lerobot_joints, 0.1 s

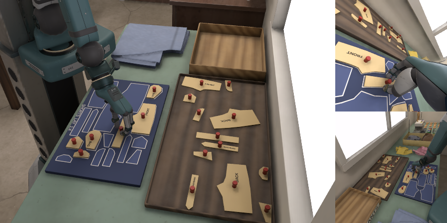R joints 11 14 146 -18 -11, 445 -67 32, 0 -12 -99, 100 -3 1, 19, tips 15 30 124, 24 64 126, 6 63 125. Torso joints 556. Base. Camera 1023 -493 738, -50 55 -67, 74 67 0
{"j1.pos": 11.0, "j2.pos": 14.0, "j3.pos": 145.7, "j4.pos": -17.5, "j5.pos": -11.4, "grip.pos": 20, "thumb_x.pos": 14.6, "thumb_y.pos": 29.7, "thumb_z.pos": 124.5, "index_x.pos": 23.8, "index_y.pos": 64.4, "index_z.pos": 125.9, "middle_x.pos": 6.4, "middle_y.pos": 63.4, "middle_z.pos": 125.3, "t1.pos": 555.7, "forward.pos": 0.0, "left.pos": 0.0, "turn_left.pos": 0.0}

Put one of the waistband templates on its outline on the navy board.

{"j1.pos": 11.0, "j2.pos": 13.1, "j3.pos": 145.8, "j4.pos": -16.7, "j5.pos": -11.4, "grip.pos": 20, "thumb_x.pos": 14.7, "thumb_y.pos": 30.1, "thumb_z.pos": 124.6, "index_x.pos": 23.8, "index_y.pos": 63.4, "index_z.pos": 125.9, "middle_x.pos": 6.3, "middle_y.pos": 63.3, "middle_z.pos": 125.3, "t1.pos": 555.8, "forward.pos": 0.2, "left.pos": 0.0, "turn_left.pos": 0.0}
